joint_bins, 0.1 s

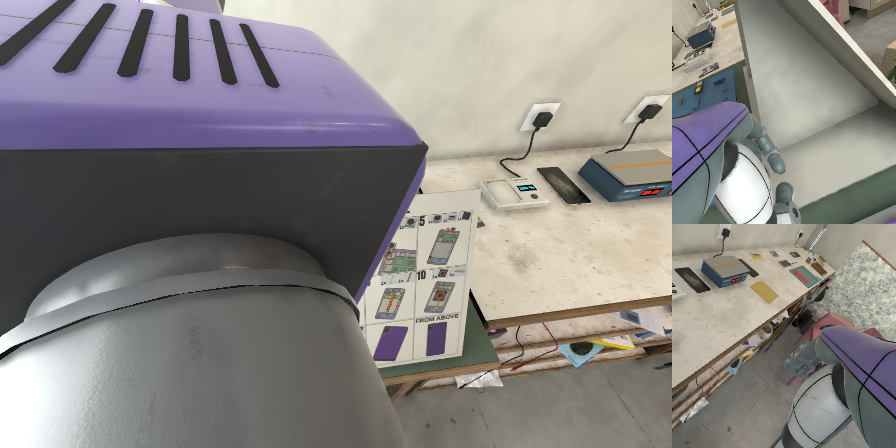R joints 123 24 -65 126 -97 114 -83, 355 -11 1254, 0 0 -100, 100 0 0, 96, tips 15 -12 123, 21 106 124, 4 106 125, -13 107 122. L joints 5 104 -115 120 73 67 -14, -36 370 901, -4 -21 -98, -98 19 0, 4, tips 17 -33 106, 18 -60 108, 6 -43 74, -10 -40 66. Torso joints 495. Base. Head 70 50. Camera 76 73 1384, 22 61 -76, 94 -34 0

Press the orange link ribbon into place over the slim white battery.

128 128 128 128 128 128 128 255 128 128 128 128 128 128 128 128 128 128 128 128 130 136 140 126 127 118 141 9 128 128 128 128 128 128 128 128 128 128 128 128 128 128 128 128 128 128
